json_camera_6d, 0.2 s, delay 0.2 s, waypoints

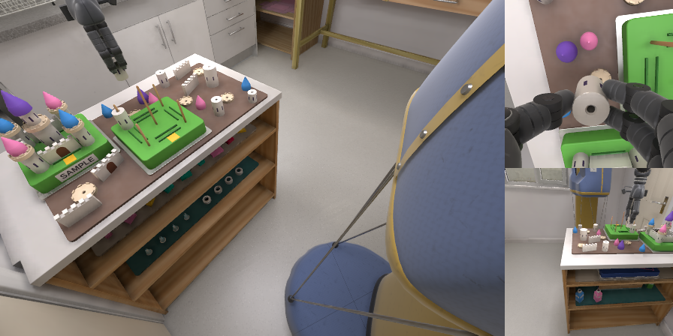R -415 -320 680, 6 61 79, 59 62 -52, 26, tips 0 -25 177, 15 22 178, -15 24 178. Camera 1305, -6 -61 -79
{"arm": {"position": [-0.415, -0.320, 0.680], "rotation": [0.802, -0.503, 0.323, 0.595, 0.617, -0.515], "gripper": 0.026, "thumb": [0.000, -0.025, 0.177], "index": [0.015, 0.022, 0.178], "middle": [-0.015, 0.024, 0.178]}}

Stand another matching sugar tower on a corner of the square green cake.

{"arm": {"position": [-0.371, -0.315, 0.654], "rotation": [0.729, -0.571, 0.377, 0.681, 0.549, -0.485], "gripper": 0.012, "thumb": [0.000, -0.015, 0.174], "index": [0.015, 0.016, 0.176], "middle": [-0.015, 0.016, 0.176]}}
